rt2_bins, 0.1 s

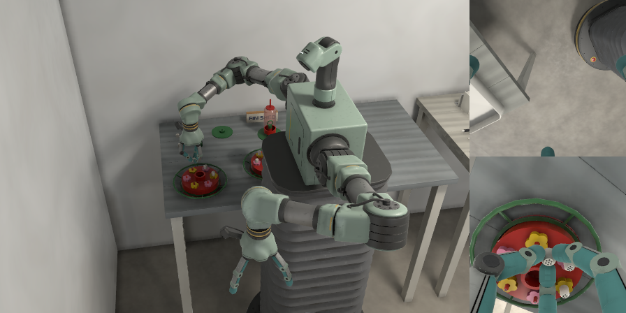R 416 -382 92, -1 0 -100, -100 -5 1, 10, tips 0 -12 146, 12 7 146, -12 7 146. L 304 422 317, 0 0 -100, 0 -100 0, 142, tips 0 82 147, 71 -41 147, -71 -41 147. Base. Camera 474 1263 1352, -11 -79 -61, -99 15 -2

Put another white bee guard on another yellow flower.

0 129 129 128 128 127 129 255 128 128 128 128 128 128 128 128 128 128 128 128 128 128 128 0 128 128 128 128 128 128 128 128 128 128 128 128
